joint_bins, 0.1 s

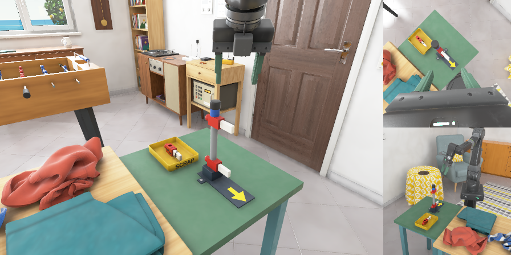R joints 27 8 90 -12 65 37, 394 -289 365, 17 -31 -94, -87 -50 0, 68. Torso joints 411. Base. Camera 183 185 493, 52 -73 -44, -82 -58 -1

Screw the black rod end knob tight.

done
